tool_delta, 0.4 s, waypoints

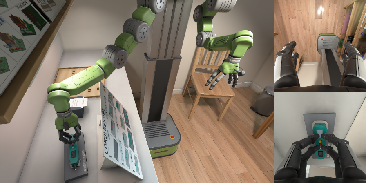R -281 663 433, 5 99 -15, 94 1 34, 3, tips 18 -9 146, 18 10 146, -18 8 146, -18 -8 146. L 498 495 699, 0 100 0, -98 0 -22, 126, tips 18 74 147, 18 -74 147, -18 -74 147, -18 74 147. Base. Camera 734, 3 63 78, 100 -5 0

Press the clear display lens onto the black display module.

R496500477500500500515t500490501i500508500m500511501r500489501 L500500500500500500500 B500500500
